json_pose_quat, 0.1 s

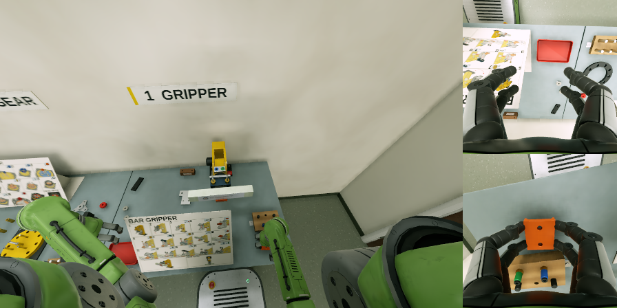R 271 -199 773, 0 0 -100, 14 99 0, 41, tips 18 -29 145, 18 29 145, -18 29 145, -18 -28 145. L 298 458 1027, 0 0 -100, 0 100 0, 76, tips 18 46 147, 18 -46 146, -18 -46 146, -18 46 146. Base. Camera 109 -6 1681, 65 -6 -75, -9 -100 0
{"right": {"position": [0.271, -0.199, 0.773], "rotation": [0.001, 0.072, 0.997, -0.001], "gripper": 0.041, "thumb": [0.018, -0.029, 0.145], "index": [0.018, 0.029, 0.145], "middle": [-0.018, 0.029, 0.145], "ring": [-0.018, -0.028, 0.145]}, "left": {"position": [0.298, 0.458, 1.027], "rotation": [0.001, 0.001, 1.000, 0.001], "gripper": 0.076, "thumb": [0.018, 0.046, 0.147], "index": [0.018, -0.046, 0.146], "middle": [-0.018, -0.046, 0.146], "ring": [-0.018, 0.046, 0.146]}, "base": [0.000, 0.000, 0.000]}

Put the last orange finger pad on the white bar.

{"right": {"position": [0.271, -0.198, 0.785], "rotation": [0.000, 0.072, 0.997, -0.001], "gripper": 0.026, "thumb": [0.018, -0.003, 0.136], "index": [0.018, -0.009, 0.129], "middle": [-0.018, -0.009, 0.129], "ring": [-0.018, 0.009, 0.129]}, "left": {"middle": [-0.018, -0.045, 0.146]}}
